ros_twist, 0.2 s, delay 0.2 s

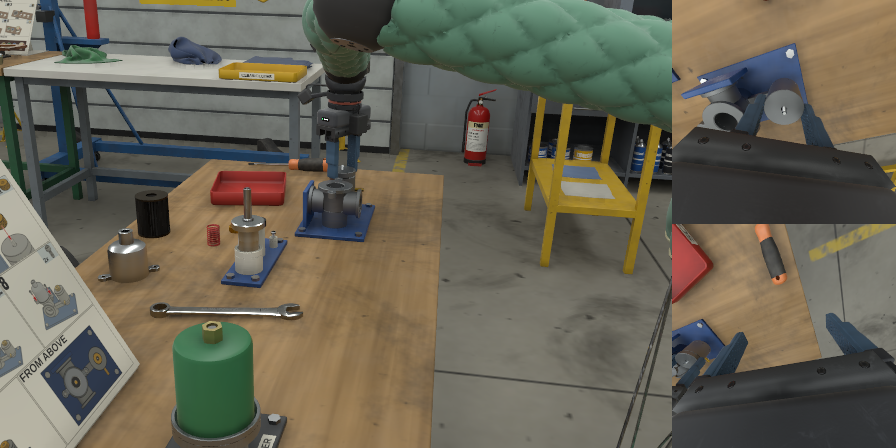R 821 -379 162, 0 0 -100, 0 -100 0, 110. L 756 -125 91, 0 0 -100, -37 -93 0, 50. Camera 399 1098 467, 27 -89 -36, -95 -30 2

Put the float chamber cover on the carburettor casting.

right_twist: {linear: {x: 0.000, y: 0.000, z: 0.000}, angular: {x: 0.00, y: 0.00, z: 0.00}}
right_gripper: {position: 0.110}
left_twist: {linear: {x: 0.003, y: 0.000, z: 0.012}, angular: {x: 0.00, y: 0.00, z: 0.00}}
left_gripper: {position: 0.064}
